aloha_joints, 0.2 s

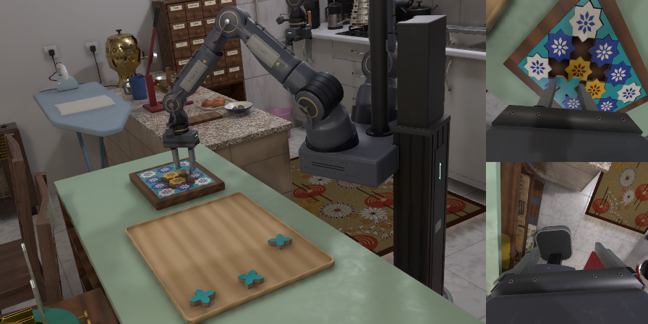R joints -4 9 11 102 -22 76 21, 397 -203 317, 0 0 -100, 0 -100 0, 110. L joints -6 49 -42 88 17 44 79, 492 376 73, -1 0 -100, 92 38 -1, 44. Torso joints 531. Base. Camera -731 1443 694, 62 -69 -36, -77 -63 -11
[-0.106, 0.852, -0.738, 1.544, 0.293, 0.775, 1.373, 0.40, -0.071, 0.156, 0.186, 1.776, -0.379, 1.323, 0.371, 1.00, 0.531, 0.000, 0.000, 0.000]

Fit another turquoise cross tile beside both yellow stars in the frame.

[-0.094, 0.903, -0.719, 1.466, 0.307, 0.798, 1.391, 0.36, -0.071, 0.155, 0.186, 1.776, -0.379, 1.323, 0.371, 1.00, 0.531, 0.000, 0.000, 0.000]
